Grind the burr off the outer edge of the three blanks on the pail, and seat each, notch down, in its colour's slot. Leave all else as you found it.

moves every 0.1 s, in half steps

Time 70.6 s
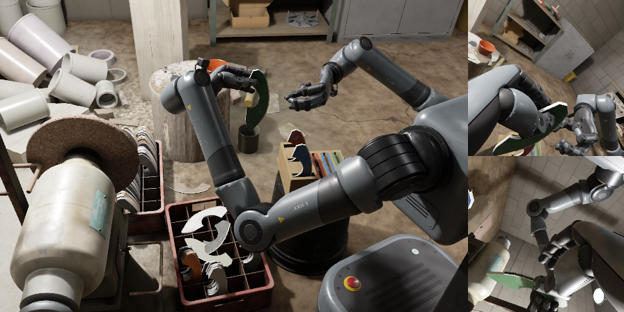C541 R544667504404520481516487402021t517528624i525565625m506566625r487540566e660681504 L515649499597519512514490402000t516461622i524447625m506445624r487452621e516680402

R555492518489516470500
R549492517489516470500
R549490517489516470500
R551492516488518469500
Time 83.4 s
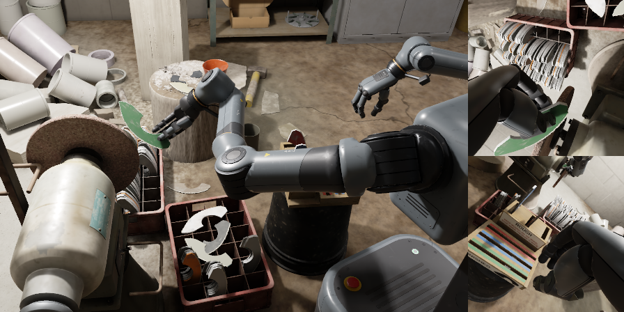C541 R606695530499600500400499490021t517528624i525565625m506566625r487540566e713653504 L453695498424539448514432428000t517462623i524448625m506445624r487452621e506657419

hold
hold
hold
hold
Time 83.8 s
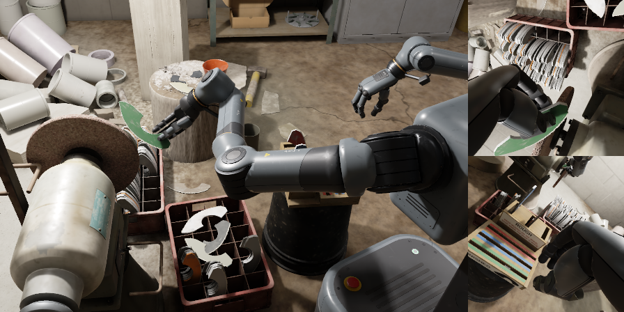C541 R606695530499600500400499490021t517528624i525565625m506566625r487540566e713653504 L453696498424539449514432428000t517462623i524448625m506445624r487452621e506657419

hold
hold
hold
L492504499502500503500
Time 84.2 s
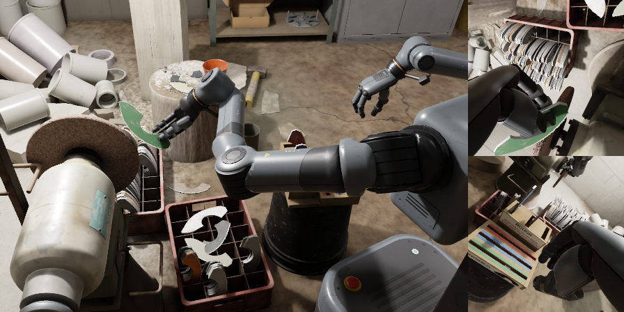C541 R606695530499600500400499490021t517528624i525565625m506566625r487540566e713653504 L453696498423539449514433428000t517462623i524448625m506445624r487452621e506657419

L486510498505498503500
L488510497
L493504498503496498500
L496500498502496496500
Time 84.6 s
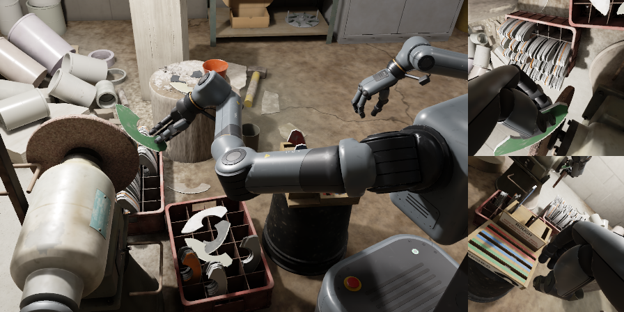C541 R606695530499600500400499490021t517528624i525565625m506566625r487540566e713653504 L450697497424540448516434426000t517462623i524448625m506445624r487452621e506657418

L497500500500496497500
hold
L500500500
hold
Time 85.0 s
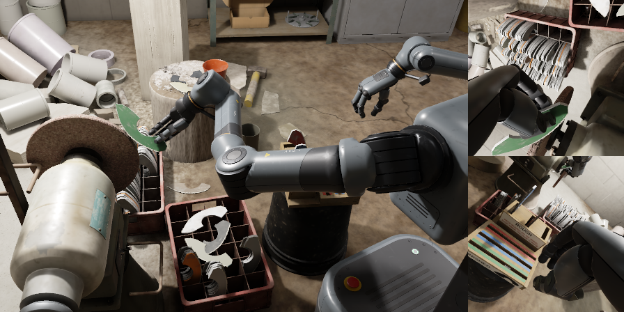C541 R606695530499600500400499490021t517528624i525565625m506566625r487540566e713653504 L450697497426541447516434426000t517462623i524448625m506445624r487452621e506657419

hold
hold
hold
hold
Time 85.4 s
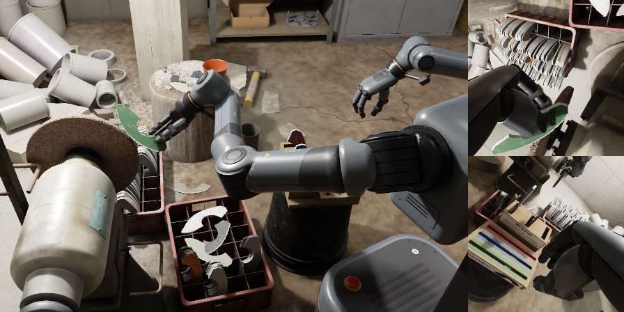C541 R606695530499600500400499490021t517528624i525565625m506566625r487540566e713653504 L450697497426541447516434426000t517462623i524448625m506445624r487452621e506657419

hold
hold
hold
L499500498500496500500
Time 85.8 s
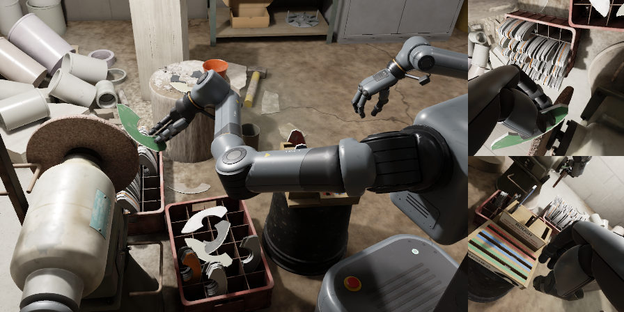C541 R606695530499600500400499490021t517528624i525565625m506566625r487540566e713653504 L450697497426541447516434426000t516462623i524448625m506445624r487452621e506657419

L499500498498494501500
hold
hold
hold
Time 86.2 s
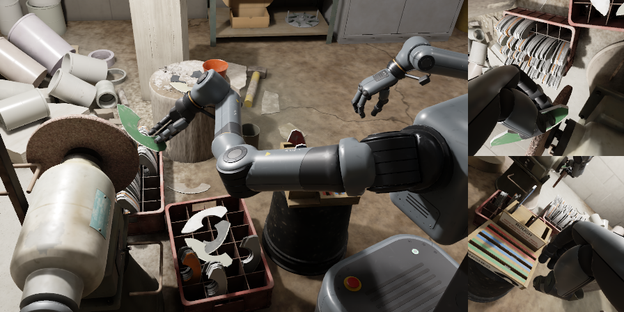C541 R606695530499600500400499490021t517528624i525565625m506566625r487540566e713653504 L450697497427540445518434427000t516462623i524448625m506444624r487452621e506657420

hold
hold
hold
hold
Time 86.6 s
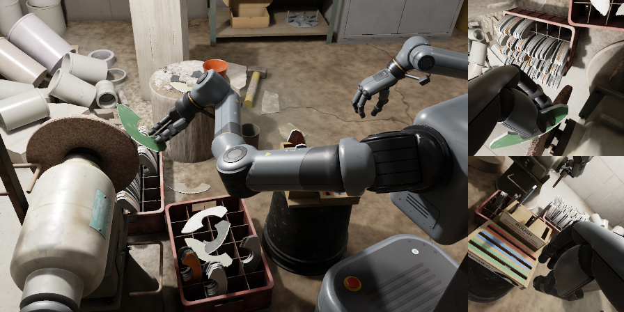C541 R606695530499600500400499490021t517528624i525565625m506566625r487540566e713653504 L450697497427540445518434427000t516462623i524448625m506444624r487452621e506657420

hold
hold
hold
hold
